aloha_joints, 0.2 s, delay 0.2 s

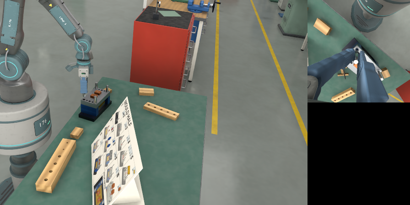R joints -18 5 138 0 37 -6, 343 101 146, -1 -1 -100, -40 92 0, 12. Torso joints 195. Base. Camera 906 -1093 924, -14 83 -53, 97 23 11
[-0.313, 0.085, 2.415, -0.002, 0.652, -0.099, 0.14, 0.195, 0.000, 0.000, 0.000]

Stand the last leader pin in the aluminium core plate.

[-0.308, 0.103, 2.424, -0.002, 0.626, -0.103, 0.00, 0.195, 0.000, 0.000, 0.000]
